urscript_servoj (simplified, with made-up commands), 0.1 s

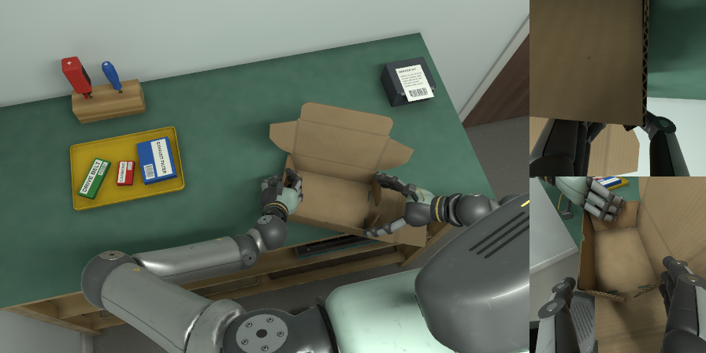R joints -13 58 -29 125 -25 -14 125, 387 -120 913, 43 68 -59, 85 -52 2, 126, tips 0 -73 145, 23 72 147, 0 72 147, -23 72 147. L joints 52 46 -111 113 28 -44 -24, 518 84 890, 74 -35 -57, 40 91 -3, 8, tips 0 14 145, 23 -17 145, 0 -12 148, -23 -6 146. Torso joints 845. Base. Camera 48 245 2004, 40 -9 -91, -22 -98 0
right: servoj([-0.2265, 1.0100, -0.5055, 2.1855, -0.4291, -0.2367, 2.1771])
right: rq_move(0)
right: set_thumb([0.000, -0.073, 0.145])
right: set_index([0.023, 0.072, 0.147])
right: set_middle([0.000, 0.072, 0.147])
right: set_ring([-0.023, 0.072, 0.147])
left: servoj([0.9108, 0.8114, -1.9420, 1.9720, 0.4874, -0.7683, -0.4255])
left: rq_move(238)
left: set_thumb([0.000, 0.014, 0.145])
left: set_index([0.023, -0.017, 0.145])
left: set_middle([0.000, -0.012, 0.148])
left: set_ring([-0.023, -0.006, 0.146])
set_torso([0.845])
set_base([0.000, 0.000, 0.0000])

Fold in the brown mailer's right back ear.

right: servoj([-0.2215, 0.9877, -0.5190, 2.1582, -0.4263, -0.2328, 2.1519])
right: set_thumb([0.000, -0.072, 0.145])
right: set_middle([0.000, 0.071, 0.147])
right: set_ring([-0.023, 0.071, 0.147])
left: servoj([0.9103, 0.8104, -1.9414, 1.9701, 0.4859, -0.7695, -0.4229])
left: rq_move(255)
left: set_thumb([0.000, 0.009, 0.143])
left: set_index([0.023, -0.016, 0.145])
left: set_middle([0.000, -0.006, 0.145])
left: set_ring([-0.023, -0.002, 0.144])
set_base([0.000, 0.000, 0.0002])
